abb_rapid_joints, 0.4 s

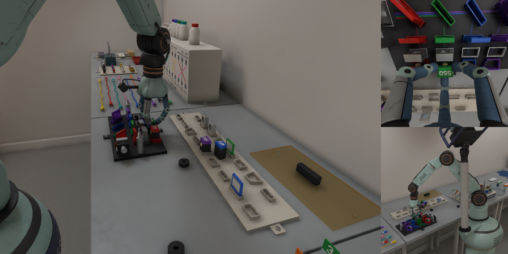R joints -43 32 103 -4 42 -12, 337 343 50, -6 1 -100, 53 85 -2, 25, tips 0 -23 145, 21 13 146, -13 8 145. Torso joints 283. Base. Camera 185 -399 393, 32 84 -43, 94 -35 3
MoveAbsJ [-42.9,31.8,103.2,-3.8,41.6,-12.4], vmax, fine, tool0;
g_MoveTo 25.5;
Set_thumb [0.0,-22.7,145.2];
Set_index [20.9,12.7,145.7];
Set_middle [-13.1,7.7,144.6];
Set_torso [282.6];
Set_base [0.0,0.0,0.0];

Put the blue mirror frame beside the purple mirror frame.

MoveAbsJ [-42.3,27.9,103.4,-3.6,45.2,-13.3], vmax, fine, tool0;
g_MoveTo 39.7;
Set_thumb [0.0,-28.5,146.0];
Set_index [24.7,14.3,146.3];
Set_middle [-24.8,14.3,146.1];
